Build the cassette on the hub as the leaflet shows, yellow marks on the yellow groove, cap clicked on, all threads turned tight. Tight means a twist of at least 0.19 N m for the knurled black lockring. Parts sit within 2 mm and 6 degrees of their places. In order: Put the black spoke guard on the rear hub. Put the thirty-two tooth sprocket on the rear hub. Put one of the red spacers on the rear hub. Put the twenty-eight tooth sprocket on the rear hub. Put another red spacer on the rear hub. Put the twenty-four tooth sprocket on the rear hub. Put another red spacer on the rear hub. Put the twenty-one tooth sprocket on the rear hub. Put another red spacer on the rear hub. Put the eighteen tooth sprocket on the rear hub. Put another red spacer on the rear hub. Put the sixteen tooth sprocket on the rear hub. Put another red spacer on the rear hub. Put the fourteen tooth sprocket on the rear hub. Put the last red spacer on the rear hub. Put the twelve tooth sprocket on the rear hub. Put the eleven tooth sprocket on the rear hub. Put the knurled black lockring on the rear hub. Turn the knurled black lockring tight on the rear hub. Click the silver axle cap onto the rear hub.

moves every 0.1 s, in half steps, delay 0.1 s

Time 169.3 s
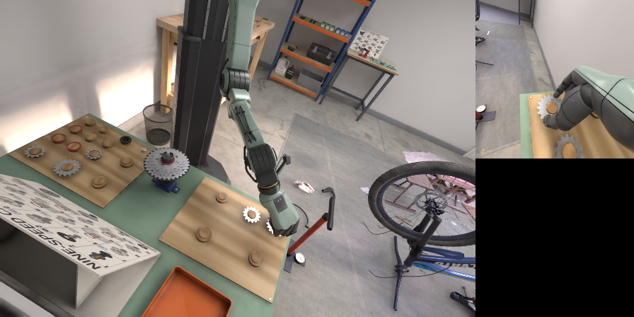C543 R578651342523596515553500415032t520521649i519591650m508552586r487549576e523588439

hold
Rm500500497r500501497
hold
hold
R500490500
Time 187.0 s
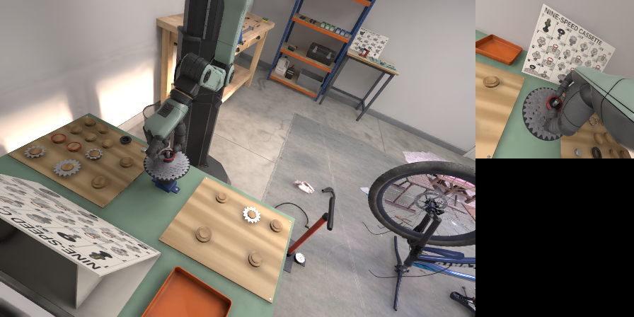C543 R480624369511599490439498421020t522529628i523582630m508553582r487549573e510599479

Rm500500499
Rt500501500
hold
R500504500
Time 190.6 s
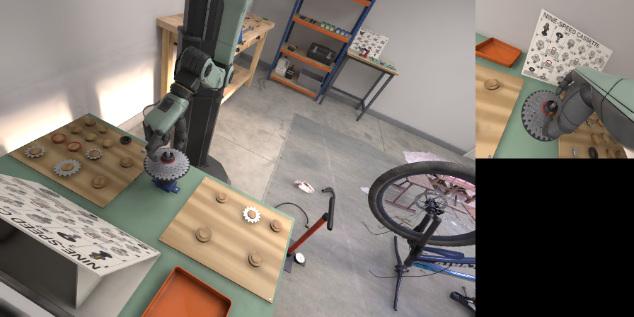C543 R480619369511599490439498421057t523506646i519612649m508553589r487548580e509599477

Rt498482502
Rt497493499i500505499
Rt498497499
Ri500503499
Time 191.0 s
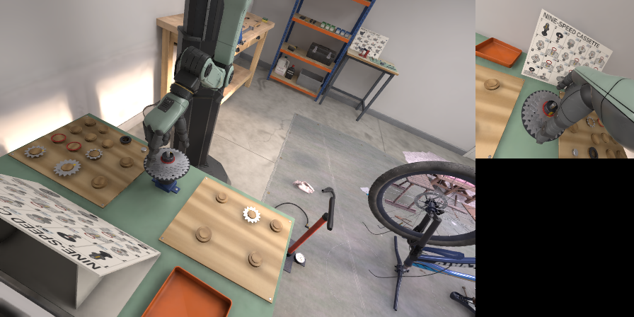C543 R480619369511599490439498421080t520488648i519623649m508553589r487548580e509599477

R494492500t499504501i500496501
R484478500498502499500t500508501i500492501
R461476499498504499500t500511501i500489501
R430490499499508498500t500511500i500493499
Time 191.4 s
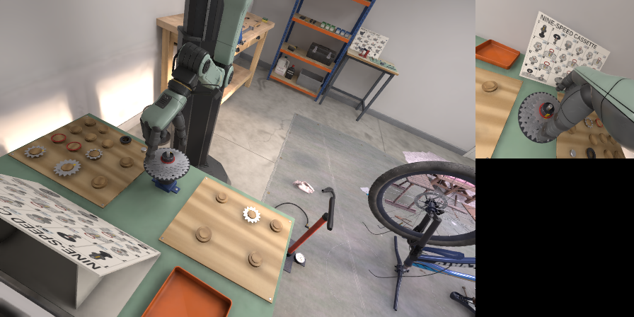C543 R476616369511599488438498422068t520496649i519613652m508553589r487548580e508599475

R409506500499512498500t500510499
R402518500497512497500t500510500i500496499
R405526498497512497500t500510500i500493500
R408534501497514497500t500511500i500490500
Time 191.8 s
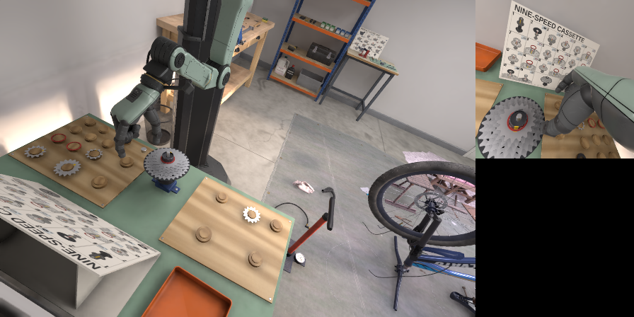C543 R455619368513598486431499428052t520508649i520607650m508553589r487548580e504598470

R411538500496514499500t500511500i500489500
R411540500496514499500t500510500i500489500
R409540500496512499500t500502500i500497500
R409542500496512499500t501515498i502484498m500500497r500500498
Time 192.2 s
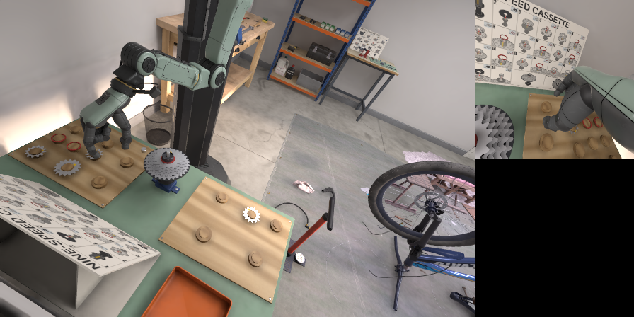C543 R435628368514597482424499435035t519520649i520594650m508553589r487548580e498597467

R411540498496514499500t500499500i500498500m500500501r500500501
R411540500496514499500t500501500i500498500m500500501r500500501
R413542501496512499500t500495501r500500501
R417542500498512499500t500499500i499501500
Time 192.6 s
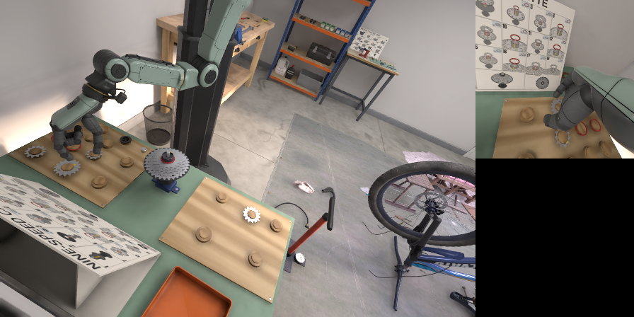C543 R415637368515596478419500442031t520522649i520590650m508553590r487548580e489594462

R432540498498512499500
R459540499
R481530501499504502500
R496512501499502502500
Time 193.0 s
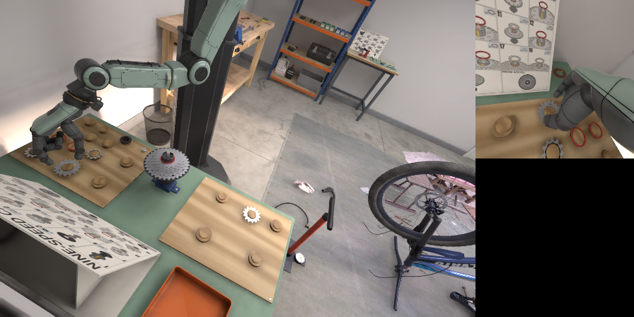C543 R405645367515596477416500446031t520522648i519591650m508553590r487548580e483592458

hold
hold
hold
R501516498
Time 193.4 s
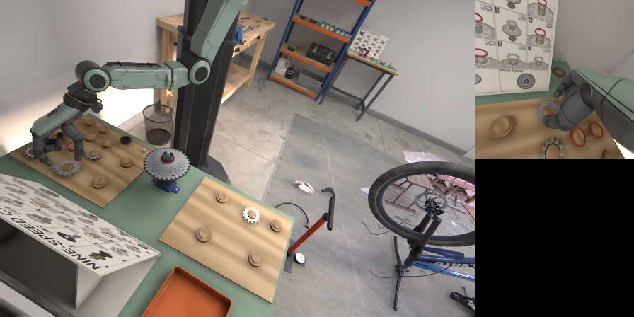C543 R405645368514596477415500447031t520522648i519591650m508553590r487548580e483592459

R501528498
R502528501
R502520501
R501512502
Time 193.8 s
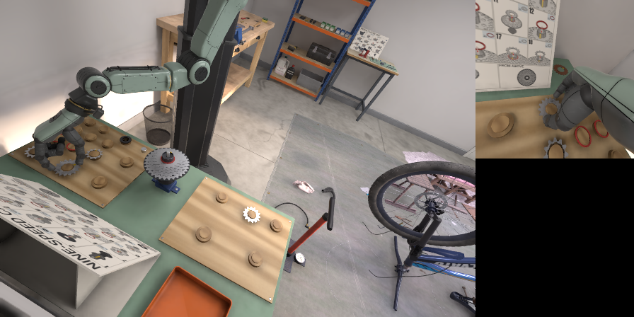C543 R405651367515596477415500447031t520522648i519591650m508553590r487548580e483592458

R500504500
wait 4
Rt500503500i500497500
Rt500505500i500495500
hold
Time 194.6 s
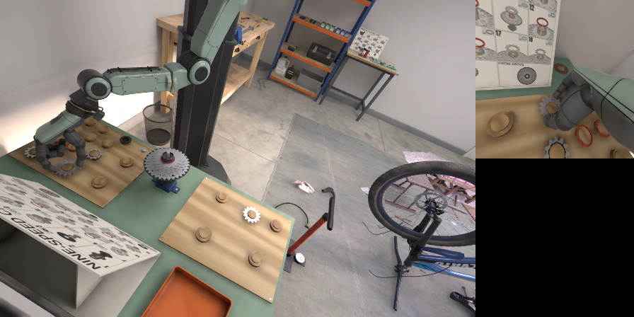C543 R405651367514596477415500447028t520523648i520589650m508553590r487548580e483592458

Rt499504500i500495500
Rt499500500i500499500
Rt499503500i500497500m500500498r500500498
Rm500500496r500500497
Rr500500496
Ri500497499m500500496r500500497
hold
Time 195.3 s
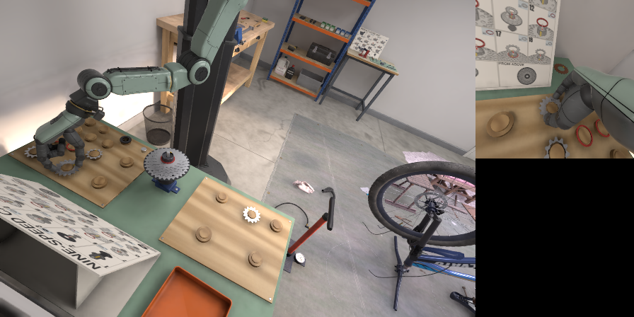C543 R405651367514596477415500447026t520525649i520587650m508553586r487548577e483592458

Rm500500498r500501498
hold
hold
R500492500
R500480500
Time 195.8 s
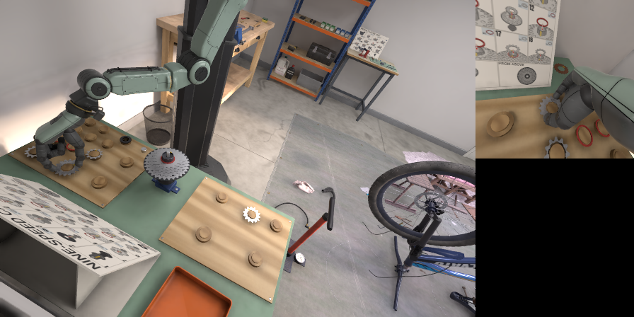C543 R405651367515596477415500447027t519525649i519587650m508553584r487549574e483592458

R500470500
R500470500
R500482500
R500494500
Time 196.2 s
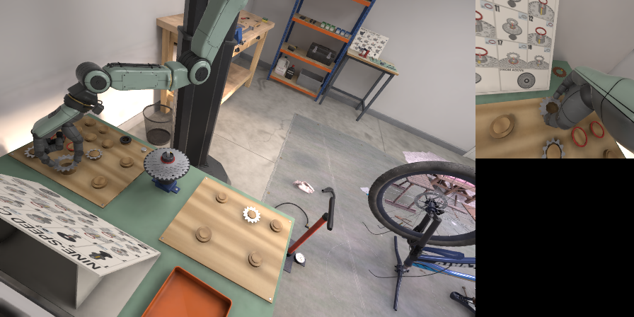C543 R405645368514596477415499447027t519524649i519587650m508553584r487549574e484592459

hold
hold
R511480499501498498500
R525458499
R546448500501494498500
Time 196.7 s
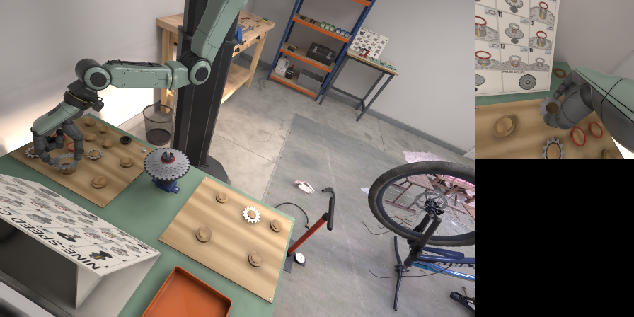C543 R408641367515596477416500446027t519524649i519587650m508553584r487549574e485593459

R565444499501490496500
R573442498501488496500
R575440498501488496500
R577442499502488494500
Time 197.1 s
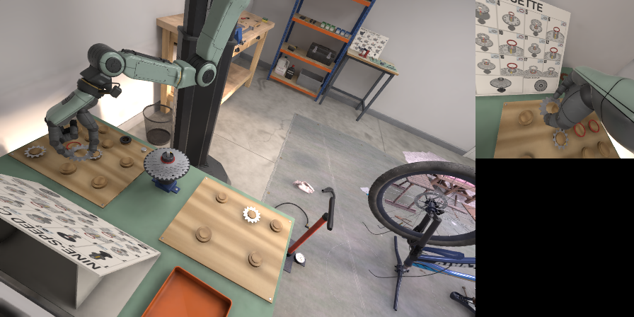C543 R423628367518596479420502440027t519524649i519587650m508553584r487549574e491595462

R577440499502488494500
R579442499502486494500
R579446499504486495500
R584456498504488495500
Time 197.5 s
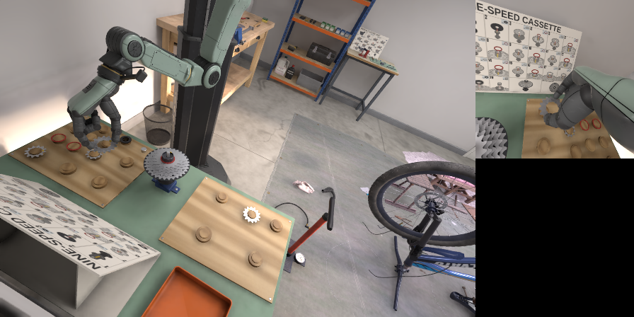C543 R438617367522596481425504434027t519524649i519587650m508553584r487549574e494596463

R590466498502488494500
R594478497502486492500
R596486498502486492500
R598494498502488494500
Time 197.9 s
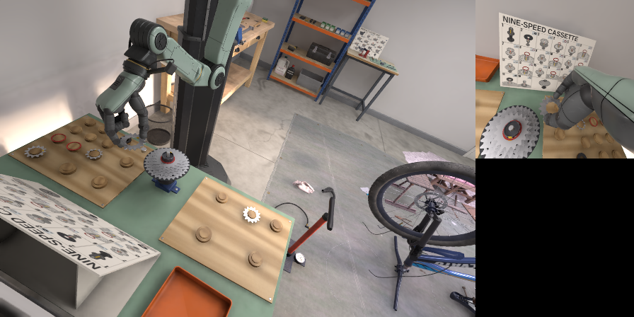C543 R458610367527595485432508427027t519524649i519587650m508553584r487549574e499596465

R594502499502488494500
R577512499501490496500
R556522499501494496500
R532528498501496496500
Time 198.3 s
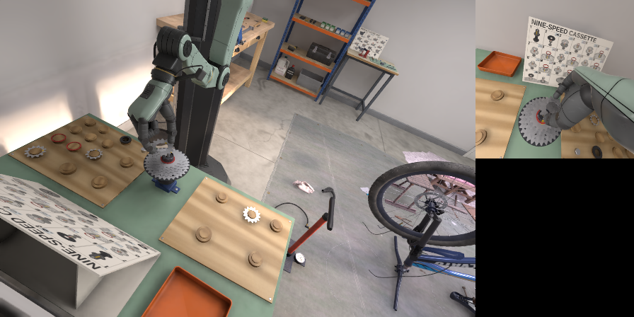C543 R478612367530595488438510422027t519524649i519587650m508553584r487549574e505598470

R511528499
R500516500
hold
hold
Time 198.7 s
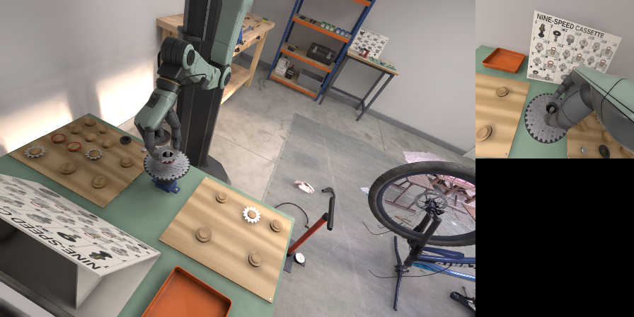C543 R479616367531594488438511422027t519524649i519587650m508553584r487549574e506598471

R500500500
hold
R502506501499500502500
R502510501
R502508501
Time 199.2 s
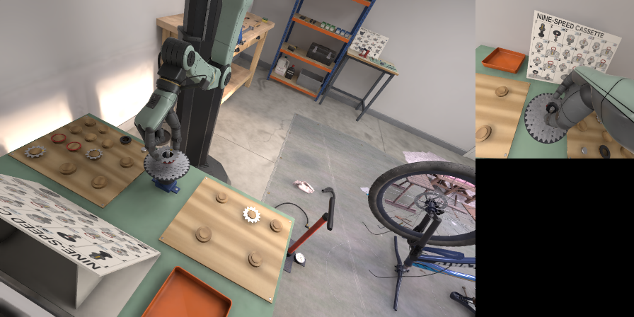C543 R480617367531594488438510422027t519524649i519587650m508553584r487549574e506598472

R502506501
R501504502
hold
R501500502
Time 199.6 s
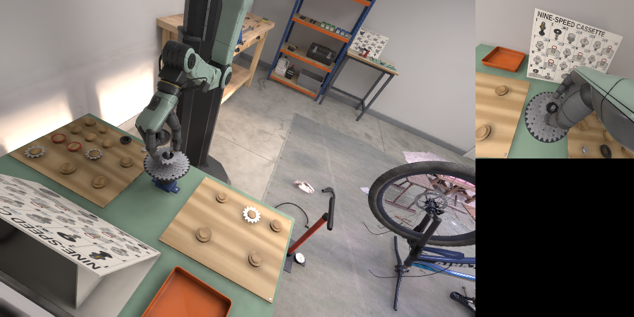C543 R480618368531594488438510422027t519524649i519587650m508553584r487549574e507598473

R503498503
R503500503495500505500
R503502503492500508500
R503502505490500507500
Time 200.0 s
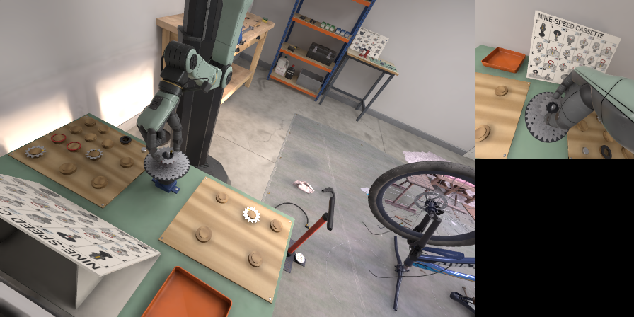C543 R480618368528595485438506422026t519525649i519588650m508553584r487549574e508599476

R503502505490500507500
R501502502
R501502498498500501500
Rt501502499m500500499
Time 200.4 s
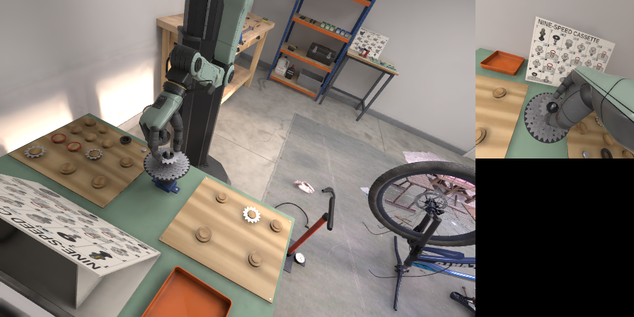C543 R480618368524595481438500422026t519525649i519588650m508553584r487549574e510599480

hold
hold
hold
R500500500
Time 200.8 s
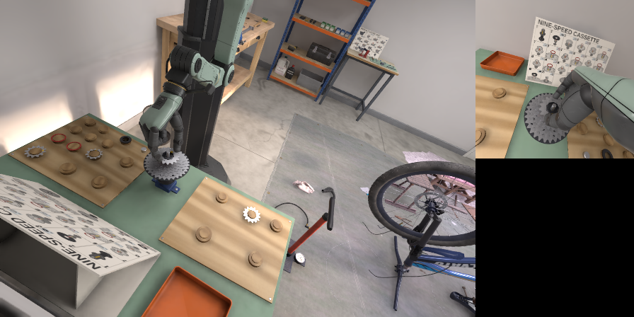C543 R480618368524595480438499422027t519524648i519587650m508553583r487549574e510599480

R500504500
R500508500
R500508500
R500508500
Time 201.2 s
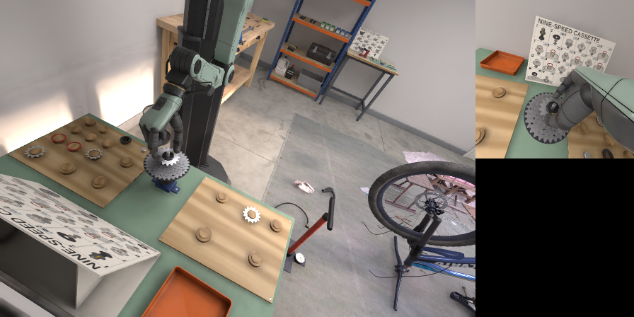C543 R480620368524595480438500422027t519524648i519587650m508553583r487549574e510599480

R500508500
R500508500
hold
hold
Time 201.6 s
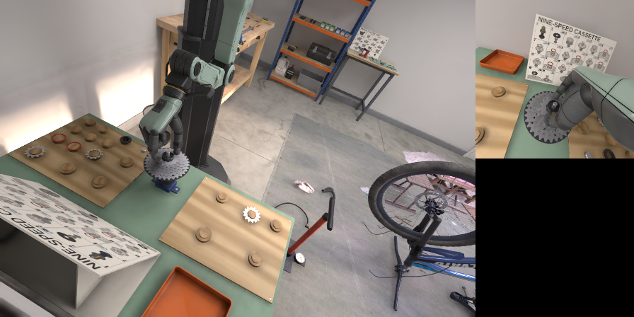C543 R480621368524595480438499422027t520524648i519587650m508553583r487549574e510599481

hold
Rt500502500i500499500
Rt500494502i500507502m500500501
Rt500483502i500524502m500500503r500500502
Rt500471501i499530500m500500506r500499504
Rt500471498i501528497m500500506r500499505
